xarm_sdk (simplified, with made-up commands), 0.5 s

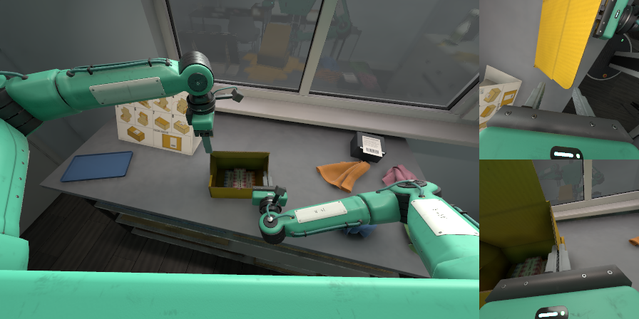R 525 -92 116, 99 -1 -15, -2 -100 -1, 2. L 531 100 282, 1 -1 -100, -100 -6 -1, 57. Base. Head 1 50. Camera 133 1 677, 64 1 -77, 2 -100 0
right.set_servo_cartesian([524.6, -92.5, 116.1, -175.4, -81.6, -5.5])
right.set_gripper_position(17)
left.set_servo_cartesian([531.3, 100.1, 282.0, -179.4, -0.7, -86.5])
left.set_gripper_position(439)
base.move(0.0, 0.0, 0.0)
head.move(1.0, 50.1)

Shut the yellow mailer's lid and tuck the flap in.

right.set_servo_cartesian([524.9, -92.6, 115.6, -174.4, -81.6, -6.5])
right.set_gripper_position(1)
left.set_servo_cartesian([542.8, 20.2, 268.1, -180.5, -0.4, -87.9])
